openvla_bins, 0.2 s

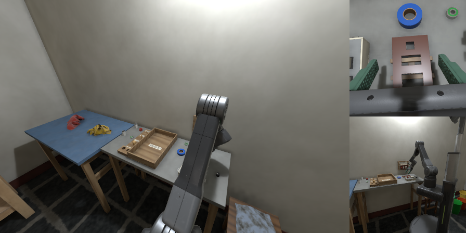R 175 255 879, -56 57 60, 43 -42 80, 102. Base. Camera 720, 0 -88 -47

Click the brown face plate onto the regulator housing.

129 130 129 128 129 128 236 128 128 128
